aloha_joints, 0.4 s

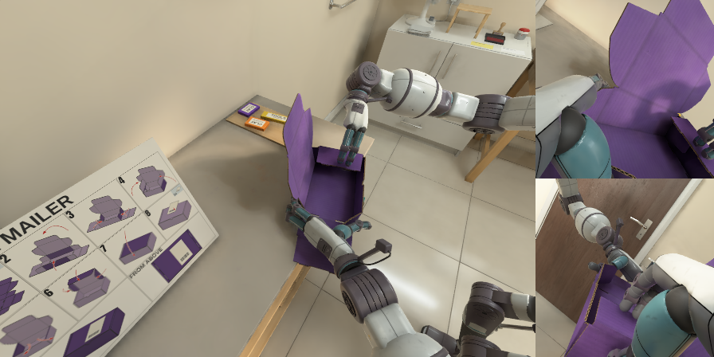R joints 75 31 -41 85 107 -82 -68, 712 -48 877, -9 39 -91, -22 89 40, 55, tips 21 21 153, 30 96 155, 5 96 154. L joints 33 49 -25 115 56 -20 68, 670 143 835, 20 -92 -34, -97 -22 2, 119, tips 21 42 133, 30 -159 131, 6 -158 133. Torso joints 416. Base. Camera 581 588 1416, 38 -56 -74, -82 -58 2
[0.580, 0.848, -0.437, 2.011, 0.972, -0.349, 1.183, 1.00, 0.021, 0.042, 0.133, 0.030, -0.159, 0.131, 0.006, -0.158, 0.133, 1.308, 0.547, -0.721, 1.485, 1.873, -1.425, -1.194, 0.46, 0.021, 0.021, 0.153, 0.030, 0.096, 0.155, 0.005, 0.096, 0.154, 0.416, 0.000, 0.000, 0.000]

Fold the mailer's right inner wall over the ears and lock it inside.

[0.583, 0.842, -0.434, 2.016, 0.966, -0.361, 1.189, 1.00, 0.021, 0.044, 0.130, 0.030, -0.159, 0.131, 0.006, -0.160, 0.132, 1.303, 0.544, -0.723, 1.479, 1.870, -1.424, -1.201, 0.45, 0.021, 0.023, 0.153, 0.030, 0.097, 0.155, 0.006, 0.096, 0.155, 0.416, 0.000, 0.000, 0.000]
